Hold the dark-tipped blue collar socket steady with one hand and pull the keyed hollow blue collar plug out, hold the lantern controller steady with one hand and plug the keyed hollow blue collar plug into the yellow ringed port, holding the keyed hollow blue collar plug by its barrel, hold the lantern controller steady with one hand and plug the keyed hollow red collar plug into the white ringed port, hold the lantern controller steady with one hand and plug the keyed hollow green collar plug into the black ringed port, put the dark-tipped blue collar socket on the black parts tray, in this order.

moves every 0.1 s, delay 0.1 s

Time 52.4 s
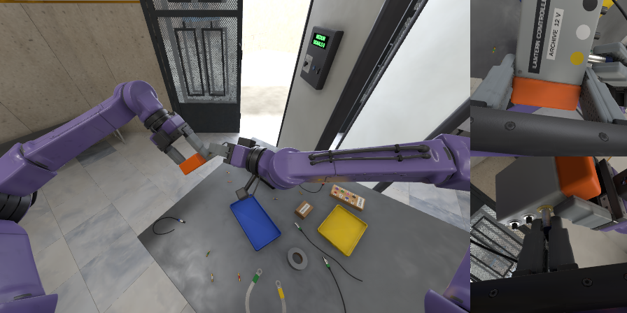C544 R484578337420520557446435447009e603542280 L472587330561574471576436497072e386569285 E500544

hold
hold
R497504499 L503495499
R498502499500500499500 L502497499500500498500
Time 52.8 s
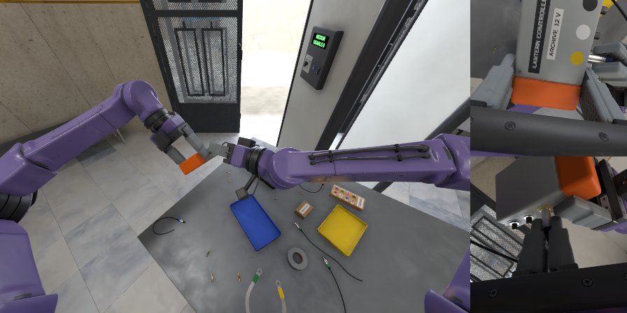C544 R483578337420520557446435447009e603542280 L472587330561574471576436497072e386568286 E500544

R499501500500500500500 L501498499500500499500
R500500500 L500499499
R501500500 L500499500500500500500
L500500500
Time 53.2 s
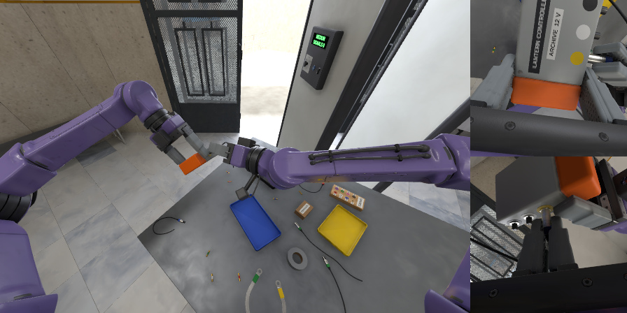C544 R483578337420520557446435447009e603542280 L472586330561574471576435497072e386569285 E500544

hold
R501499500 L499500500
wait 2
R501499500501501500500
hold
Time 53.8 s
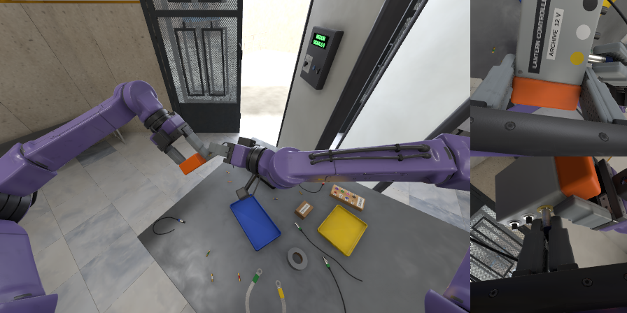C544 R484578337420521556446435447009e603542280 L472586330561573470576435497072e386569286 E500544

hold
hold
R501500500500500500510
R501500500500500500504 L499499499
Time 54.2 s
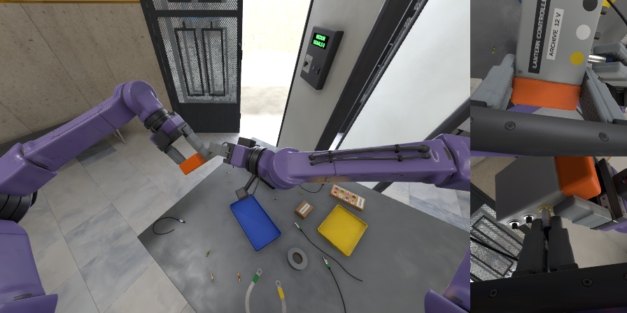C544 R484578337420520557446435447010e603542280 L472586330561573471576435497072e386569285 E500544

R500499499
R502499499
R506496497
R511495494
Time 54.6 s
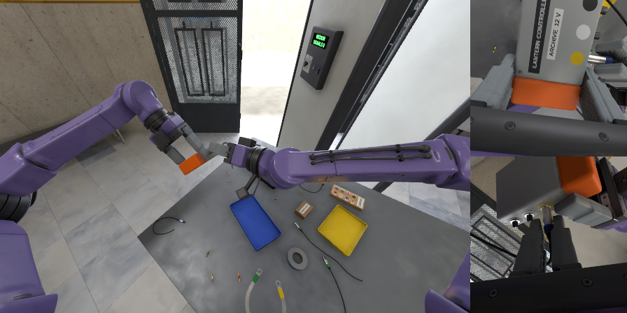C544 R484578337420520557446435447013e603542279 L472586330561574470576436497072e386568285 E500544

R518494489 L501499500
R524494484
R529495482498502502500
R532497486495506504500
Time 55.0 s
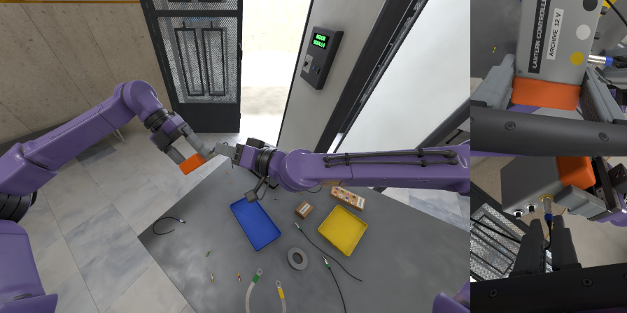C544 R490576334420520557446435447013e608542275 L472586330561574470576436497072e386568285 E500544

R533499499489512510500
R534501514483518515500
R535504528478523520500
R537506537476526523500
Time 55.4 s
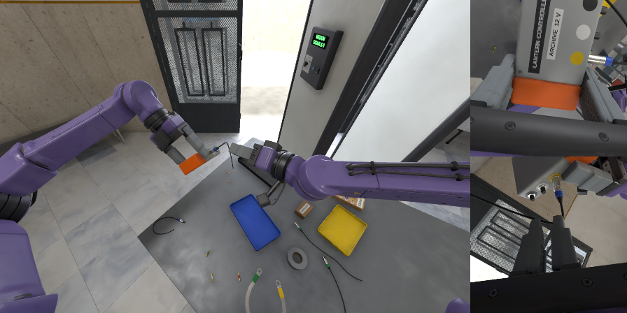C544 R500576334426519565448423463013e615545267 L472586330561574471576436497072e386568286 E500544

R539507540475528525500
R541508540475529526500
R542509539476530527500
R543511538477531528500
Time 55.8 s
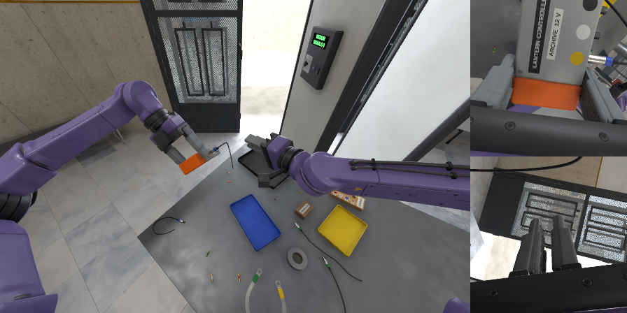C544 R512578346443521579466406500013e618549267 L472586330561574470576436497072e386568285 E500544

R544512536478531529500
R545513534480531529500
R546515531481531529500
R546516529482531529500
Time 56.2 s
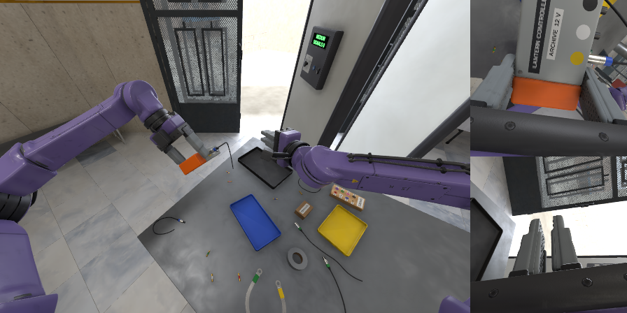C544 R526582358464526589501404529013e619553269 L472586330561574470576436497072e386568285 E500544

R547516527483531530500
R547518525484532530500
R547519523485533530500
R547519521485533530500
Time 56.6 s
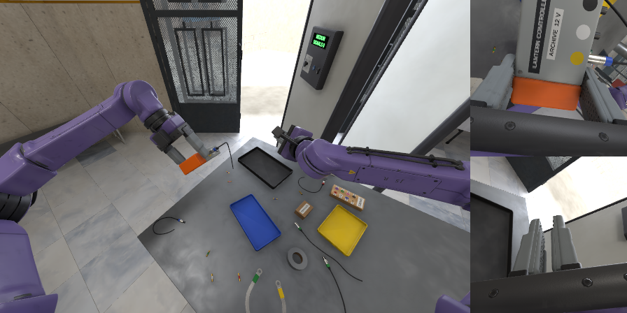C544 R541587366485535592543418538013e619556270 L472586330561574471576436497072e386568286 E500544

R547520519487533530500
R546521517488534530500
R546522515489535530500
R545522513489535529500
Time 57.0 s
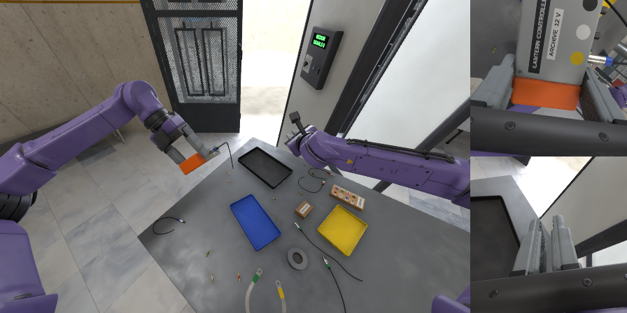C544 R556594372505547588578444526013e619558272 L472586330561574471576436497072e386568286 E500544

R544522511490535529500
R543523509491536528500
R542523508492537528500
R541524506492537527500
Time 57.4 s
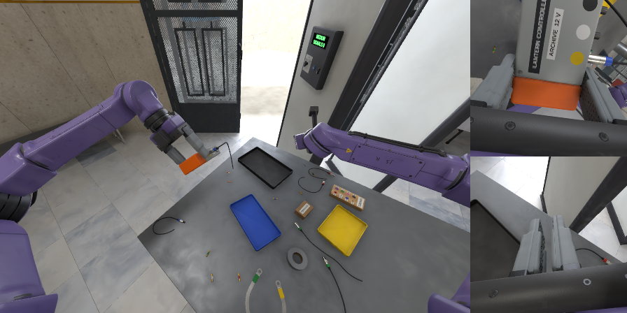C544 R570601376520560578596473496013e618560274 L472586330561574471576436497072e386568286 E500544

R540523505493538527500
R539524503494538526500
R537523501494539525500
R535523500494539525500
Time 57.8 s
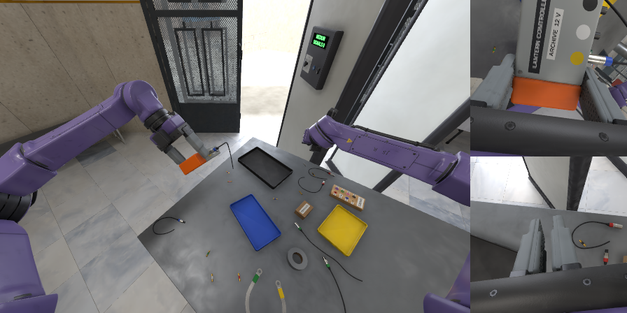C544 R583609377529572562590500457013e617562276 L472586330561574471576436497072e386568285 E500544

R533523499494539524500
R532523499495540523500
R531522498495541522500
R530522497495541522500
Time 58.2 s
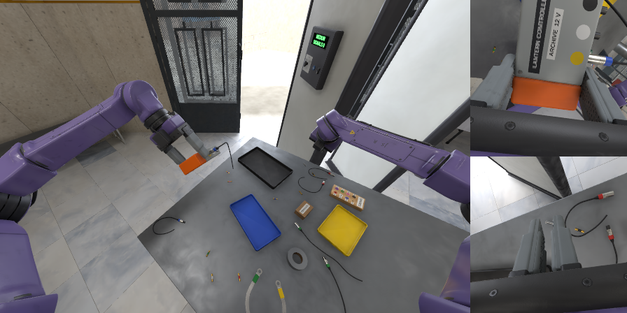C544 R593616377531584544562517423013e616565279 L472586330561574471576436497072e386568286 E500544

R528521497495541521500
R526521497495541521500
R525520497495542520500
R523519497495542519500
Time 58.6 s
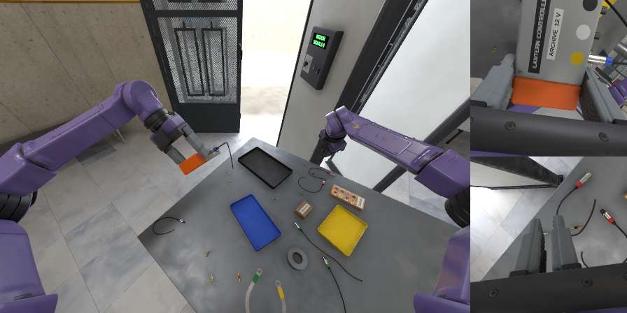C544 R601622377527592528523522405013e614568282 L472586330561574471576436497072e386568286 E500544

R522519496494543518500
R521518497494542518500
R519517498494542517500
R518518498494540516500
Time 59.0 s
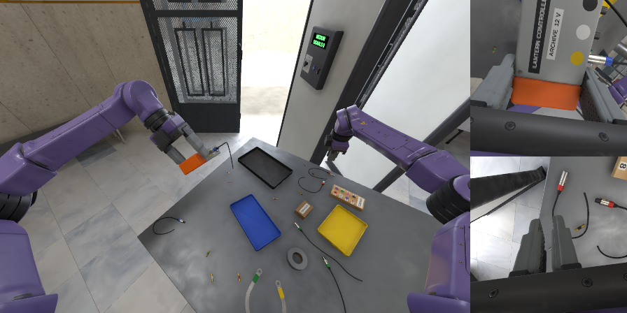C544 R609629376515598510468514406013e611571286 L472586330561574471576436497072e386568286 E500544

R514522498494534514500
R511525499496526511500
R507525499497517507500
R504522499
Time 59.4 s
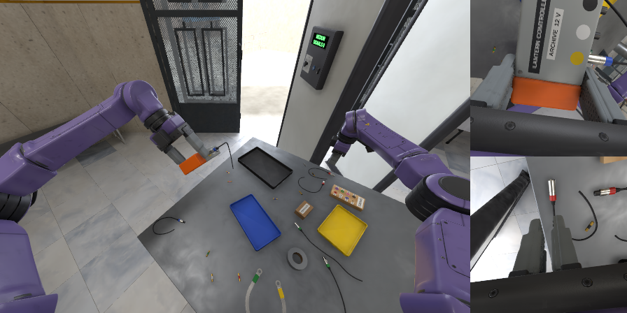C544 R613636375502600501435502424013e606576291 L472586330561574471576436497072e386568285 E500544

R501515499
hold
R500503500
hold
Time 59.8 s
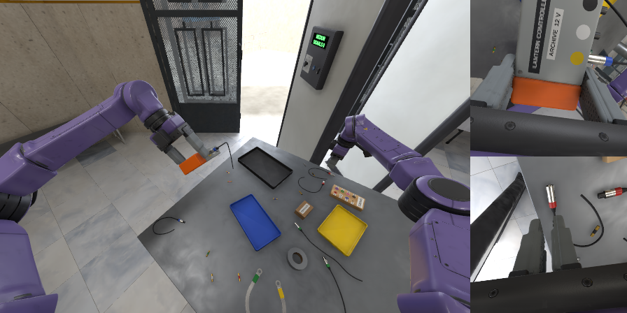C544 R614641375500600500432500427013e605579292 L472586330561574470576436497072e386568285 E500544

hold
hold
R500504499500500500510
R499508497500501500500
R498516496
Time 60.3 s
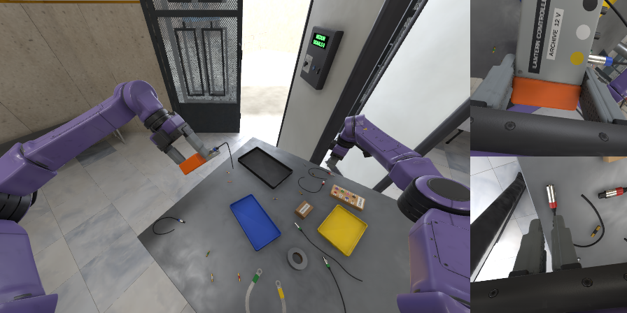C544 R614641375500600500432500427017e605579292 L472586330561574470576436497072e386568286 E500544

R498522495
R497525496
R498524497
R499518498
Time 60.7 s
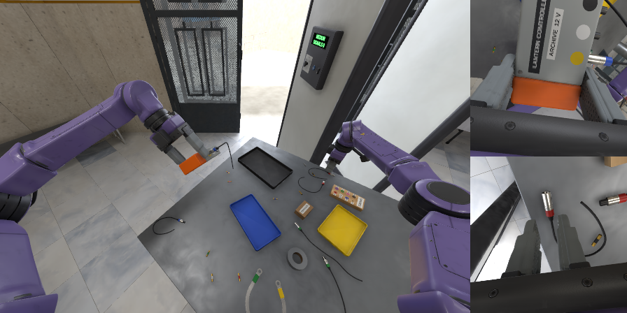C544 R613646374500600500431500428023e606581291 L472586330561574470576436497072e386568286 E500544

R500512499
hold
hold
hold
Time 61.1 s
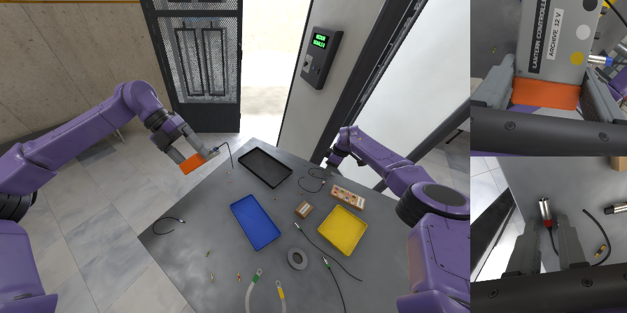C544 R613652374500600500431500428023e606583291 L472586330561574470576436497072e386568286 E500544

R500501500500500500477 L501497501505502500500
L502495502510505500500
L504490503520510501500
L506487505528515501500
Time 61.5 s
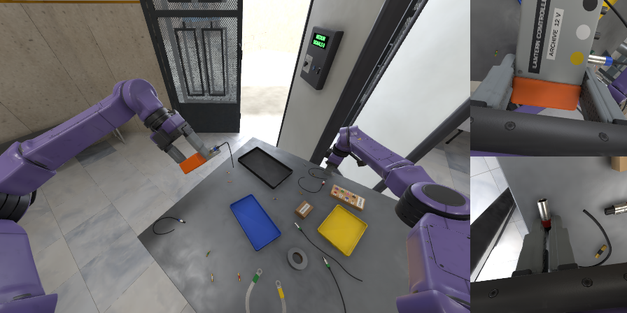C544 R613652374500600500431500428009e606583291 L473586331560575472576436493072e386568286 E500544

R500500499 L507483506534519502500
R499498499 L508481508538521503500
R498491500 L509480508539522504500
R495481501 L509479508540523505500
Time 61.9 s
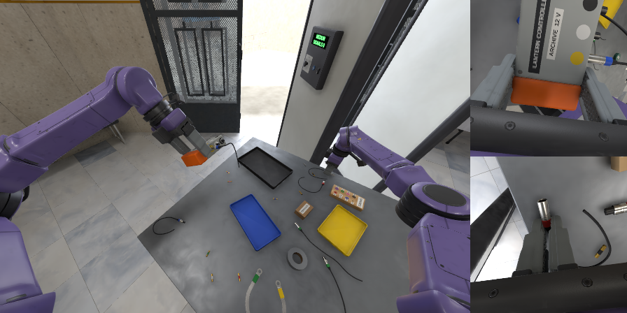C544 R613652373500600500431500428009e606583291 L475581333554583491572448454072e387564285 E500544

R489469501 L509478508540524506500
R482460501e503485497 L509478508540524507500
R472454500 L509478508539524508500
R464451498 L508478508537523509500
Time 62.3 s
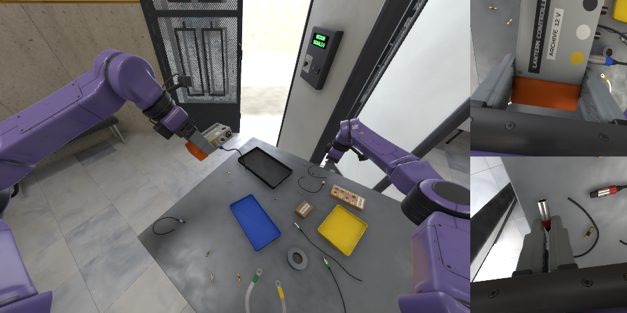C544 R609642374500600500431500428009e607580290 L478574335550586515558480421072e387560284 E500544

R456450495 L507481506531519508500e500495497
R452450492 L506485505525515507500
R450449489 L504490503516510504500
R450448486 L502493502509506502500
